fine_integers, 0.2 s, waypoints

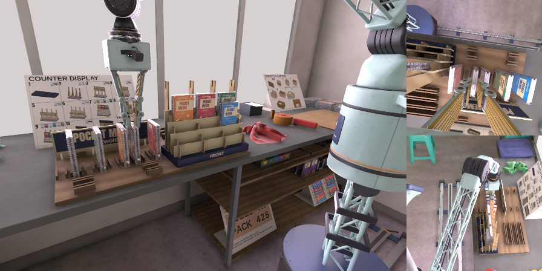R 768 521 154, 0 0 -100, 49 87 0, 15. Base. Camera 258 1009 354, 42 -84 -34, -89 -46 4
76796,52052,15351,8017,30356,-27,1501,0,0,0

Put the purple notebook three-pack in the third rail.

76796,52051,17851,8014,30344,-10,1302,2,4,0
